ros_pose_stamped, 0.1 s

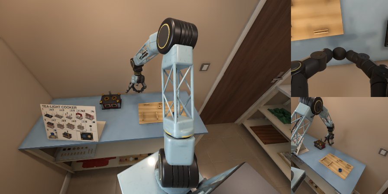R 730 -139 1084, 0 0 -100, 54 84 0, 24, tips 0 -25 176, 30 108 170, 0 22 178, -30 95 176. Base. Camera 12 165 1759, 63 -33 -70, -46 -89 0
pose: {position: {x: 0.7296, y: -0.1387, z: 1.0844}, orientation: {x: -0.284, y: -0.959, z: 0.000, w: 0.002}}
gripper: {position: 0.0242}
thumb: {thumb_x: 0.0000, thumb_y: -0.0251, thumb_z: 0.1756}
index: {index_x: 0.0303, index_y: 0.1081, index_z: 0.1702}
middle: {middle_x: 0.0000, middle_y: 0.0224, middle_z: 0.1777}
ring: {ring_x: -0.0303, ring_y: 0.0951, ring_z: 0.1760}
base: {forward: 0.0000, left: 0.0000, turn_left: 0.000}

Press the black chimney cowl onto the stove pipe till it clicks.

pose: {position: {x: 0.7699, y: -0.0852, z: 1.0838}, orientation: {x: -0.283, y: -0.959, z: -0.001, w: 0.000}}
gripper: {position: 0.0095}
thumb: {thumb_x: 0.0000, thumb_y: -0.0178, thumb_z: 0.1735}
index: {index_x: 0.0303, index_y: 0.1083, index_z: 0.1703}
middle: {middle_x: 0.0000, middle_y: 0.0120, middle_z: 0.1743}
ring: {ring_x: -0.0303, ring_y: 0.0960, ring_z: 0.1758}
base: {forward: 0.0001, left: 0.0000, turn_left: 0.000}
